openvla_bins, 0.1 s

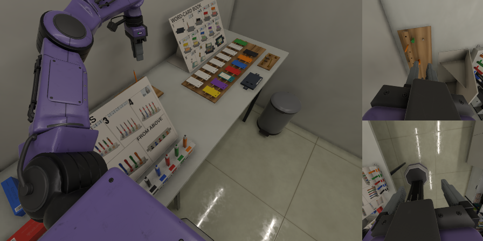R 346 83 256, 0 59 81, 81 48 -34, 94. L -182 -275 738, -5 69 72, 55 62 -56, 22. Base. Head 36 54. Camera 672, 0 -59 -81

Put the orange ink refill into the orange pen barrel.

128 128 128 128 128 128 255 119 129 141 133 121 114 61 128 128 128 128 128
